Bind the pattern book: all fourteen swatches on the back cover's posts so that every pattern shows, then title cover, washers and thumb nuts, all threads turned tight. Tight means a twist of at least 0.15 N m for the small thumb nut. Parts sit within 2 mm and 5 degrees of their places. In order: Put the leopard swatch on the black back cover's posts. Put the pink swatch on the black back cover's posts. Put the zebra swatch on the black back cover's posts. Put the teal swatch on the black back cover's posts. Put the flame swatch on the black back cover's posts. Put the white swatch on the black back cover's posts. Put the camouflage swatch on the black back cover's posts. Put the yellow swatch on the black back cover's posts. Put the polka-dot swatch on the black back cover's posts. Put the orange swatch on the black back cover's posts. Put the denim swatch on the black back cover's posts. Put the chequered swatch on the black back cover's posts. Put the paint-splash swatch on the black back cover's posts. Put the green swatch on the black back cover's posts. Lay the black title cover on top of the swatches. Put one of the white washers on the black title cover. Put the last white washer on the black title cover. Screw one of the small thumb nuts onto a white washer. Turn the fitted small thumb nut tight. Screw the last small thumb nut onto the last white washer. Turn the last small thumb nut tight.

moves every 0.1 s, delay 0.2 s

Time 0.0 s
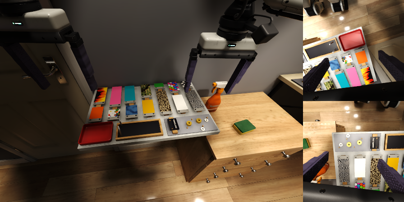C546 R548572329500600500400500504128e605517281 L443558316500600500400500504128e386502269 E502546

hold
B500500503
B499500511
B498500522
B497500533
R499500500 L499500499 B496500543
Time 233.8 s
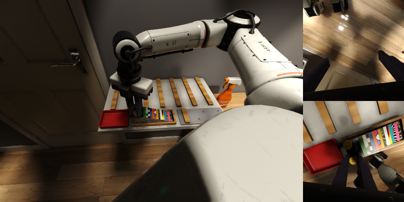C546 R485601326500600500590500457022e558530342 L399557254500600500424500435128e390502181 E460546

hold
hold
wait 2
R500491499
R500481499500499500532
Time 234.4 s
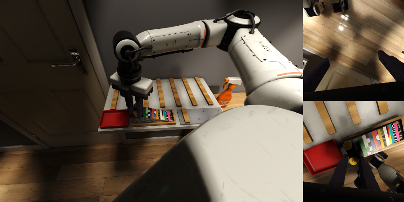C546 R485601326500600500590500457028e558530342 L399557254500600500424500435128e390502181 E460546

R497468498500498500500
R492459496500496500500
R485457491500491499500
R479461487500487499500
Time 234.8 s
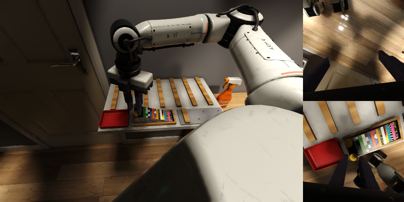C546 R484590325499600500591501459029e557525341 L399557254500600500424500435128e390502181 E460546

R481471489500489500500
R488481493500493500500
R495491497500496500500
R498498499
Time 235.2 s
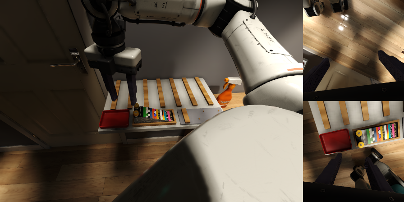C546 R476575321500600500597500474060e547518340 L399557254500600500424500435128e390502181 E460546

hold
hold
hold
hold
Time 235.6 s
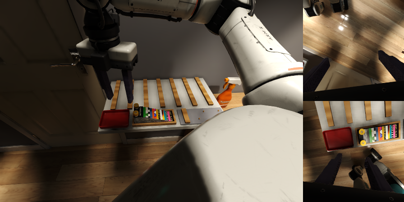C546 R475573320500600500597500476060e546518340 L399557254500600500424500435128e390502181 E460546

hold
hold
hold
hold
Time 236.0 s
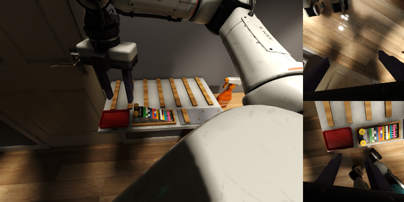C546 R475573320500600500597500476060e547518340 L399557254500600500424500435128e390502181 E460546

hold
hold
hold
hold
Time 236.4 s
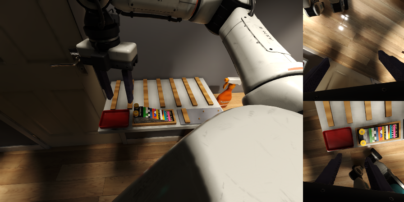C546 R475573320500600500597500476060e547518340 L399557254500600500424500435128e390502181 E460546

done
